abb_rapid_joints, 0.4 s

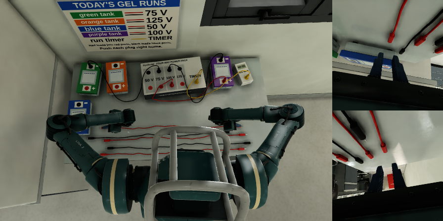R joints 82 45 -123 117 -122 103 -9, 335 -338 77, -1 -70 -71, 100 -1 -1, 21. L joints 82 50 -124 115 -126 101 -14, 348 369 74, 1 71 -70, -100 1 -1, 21. Torso joints 454. Base. Camera 60 59 1193, 30 -1 -95, -3 -100 0
T_ROB_R: MoveAbsJ [82.0,45.4,-123.1,116.7,-121.7,103.3,-8.6], vmax, fine, tool0;
T_ROB_R: g_MoveTo 20.8;
T_ROB_L: MoveAbsJ [82.4,49.6,-124.0,114.7,-126.4,100.9,-13.9], vmax, fine, tool0;
T_ROB_L: g_MoveTo 20.8;
Set_torso [454.2];
Set_base [0.0,0.0,0.0];

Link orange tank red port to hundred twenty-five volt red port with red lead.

T_ROB_R: MoveAbsJ [76.8,44.5,-125.2,110.5,-126.1,97.9,-8.6], vmax, fine, tool0;
T_ROB_L: MoveAbsJ [77.1,48.6,-126.1,108.5,-131.1,94.9,-14.0], vmax, fine, tool0;
Set_base [-0.1,0.0,0.0];
